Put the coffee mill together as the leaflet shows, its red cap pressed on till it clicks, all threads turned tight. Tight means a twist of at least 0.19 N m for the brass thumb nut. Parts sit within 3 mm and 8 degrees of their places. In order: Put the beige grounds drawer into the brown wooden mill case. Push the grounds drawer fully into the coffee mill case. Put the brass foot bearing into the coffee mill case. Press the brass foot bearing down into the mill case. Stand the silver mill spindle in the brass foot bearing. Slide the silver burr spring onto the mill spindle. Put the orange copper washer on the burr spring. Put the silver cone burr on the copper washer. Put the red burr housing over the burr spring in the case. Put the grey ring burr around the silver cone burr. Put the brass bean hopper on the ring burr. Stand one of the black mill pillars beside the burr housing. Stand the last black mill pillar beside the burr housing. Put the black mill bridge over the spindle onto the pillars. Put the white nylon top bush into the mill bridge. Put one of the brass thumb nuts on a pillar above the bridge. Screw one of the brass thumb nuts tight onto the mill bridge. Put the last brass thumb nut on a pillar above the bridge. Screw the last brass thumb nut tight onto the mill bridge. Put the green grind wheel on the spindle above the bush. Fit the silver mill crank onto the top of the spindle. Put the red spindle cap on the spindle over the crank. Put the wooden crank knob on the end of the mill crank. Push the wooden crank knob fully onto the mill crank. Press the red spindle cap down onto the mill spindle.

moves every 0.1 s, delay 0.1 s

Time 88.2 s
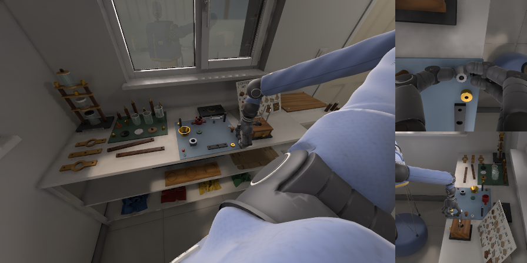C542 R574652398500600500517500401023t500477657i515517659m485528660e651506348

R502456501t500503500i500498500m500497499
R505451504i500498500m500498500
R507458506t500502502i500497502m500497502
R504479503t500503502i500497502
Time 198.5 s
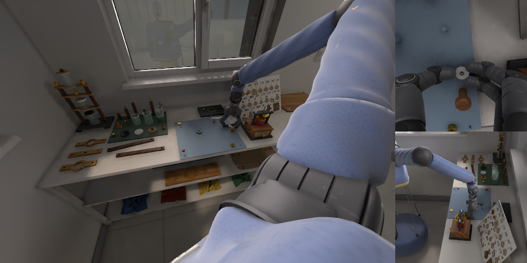C542 R564653438500600500600500499015t500479659i515516661m485516661e620497373

Rt500502498i500498498m500498498
hold
Rt500504498i500497499
hold
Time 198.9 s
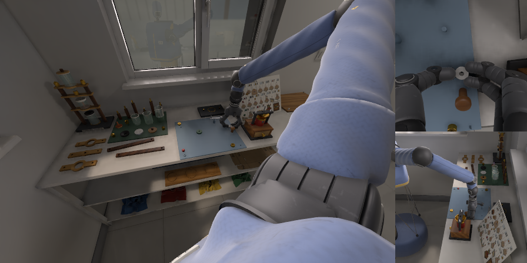C542 R564654438500600500600500499014t500479658i515516660m485516660e620497373

Rt500503499m500498500
hold
R500494499
R500488499
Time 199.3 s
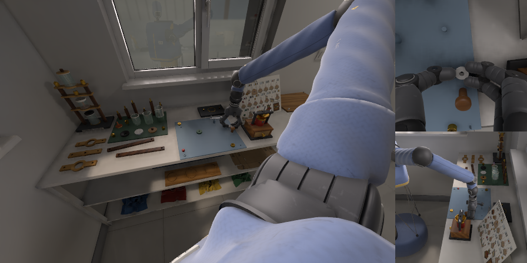C542 R564653438500600500600500499014t500479658i515516660m485516660e620497373

R500476499
R499464498
R499451499
R500446499500501500500
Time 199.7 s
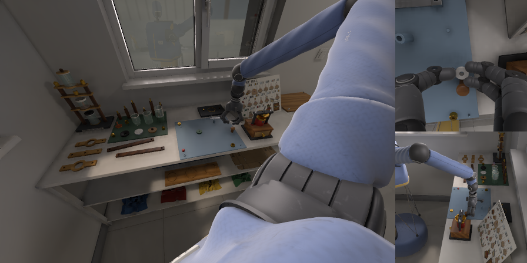C542 R564639437500600500600500499014t500479658i515516660m485516660e620488367

R502449499500507500500
R505457498499514500500
R509463498499518500500
R512469497500518501500
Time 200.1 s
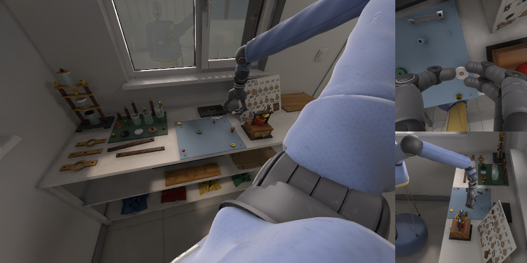C542 R566620437499600500598501481014t500479658i515516660m485516660e623479358

R514474496500518501500
R516476495500519500500
R518479495500519500500
R520482495500518500500
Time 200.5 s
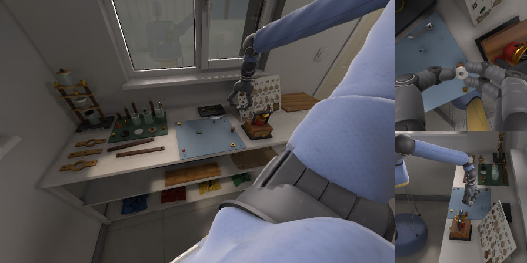C542 R573610436498600501589502455014t500479658i515516660m485516660e630477350

R522485495500518500500
R522487495500519500500
R522489494500519500500
R523490494500518500500
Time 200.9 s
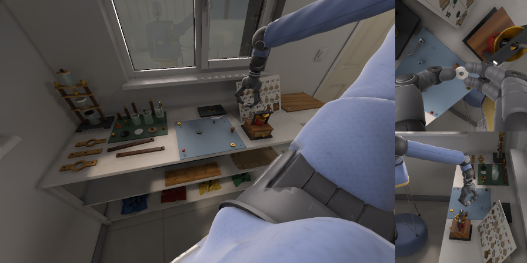C542 R583605434498600502573503432014t500479658i515516660m485516660e636477343

R523490494500518499500
R524490494500519499500
R524490494500518500500
R525490494501518500500
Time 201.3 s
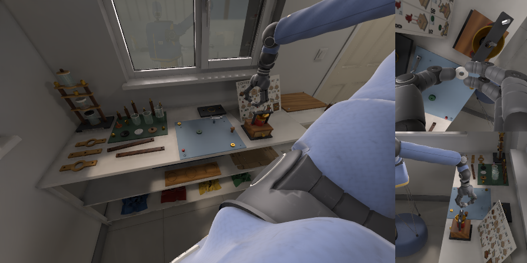C542 R593602432498600503552503415014t500479658i515516660m485516660e641477336

R527489494501518500500
R528489493500518500500
R529492493500518499500
R528497493500517499500
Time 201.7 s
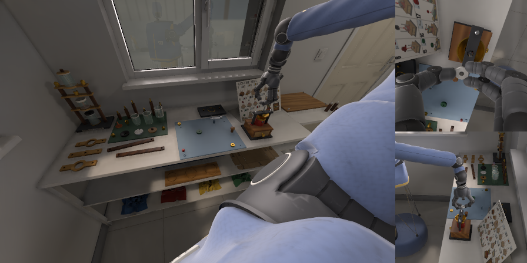C542 R605598430499600504527504404014t500479658i515516660m485516660e645477329

R518505495501511499500
R506512498
R500510499500501500500
hold
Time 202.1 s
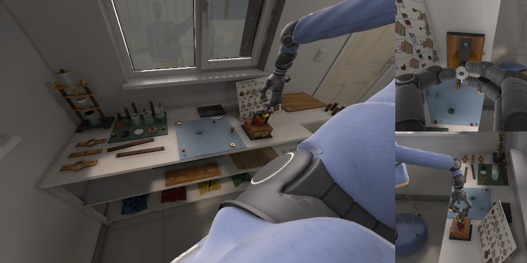C542 R610602429499600505517505402014t500479658i515516660m485516660e648479328

hold
hold
hold
hold
